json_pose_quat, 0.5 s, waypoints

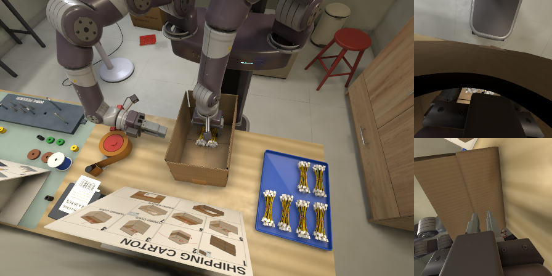R 405 -185 97, -2 94 -33, -2 -33 -94, 20. L 342 -32 51, -5 0 -100, -2 100 0, 80. Base. Camera 710 46 680, -47 -11 -88, -20 98 -1
{"right": {"position": [0.405, -0.185, 0.097], "rotation": [0.579, -0.815, 0.003, 0.015], "gripper": 0.020}, "left": {"position": [0.342, -0.032, 0.051], "rotation": [0.024, 0.011, -1.000, 0.001], "gripper": 0.080}, "base": [0.000, 0.000, 0.000]}

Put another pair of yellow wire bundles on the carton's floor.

{"right": {"position": [0.404, -0.185, 0.097], "rotation": [0.578, -0.816, 0.002, 0.015]}, "left": {"position": [0.348, -0.021, 0.248], "rotation": [0.026, 0.071, -0.997, 0.003]}}
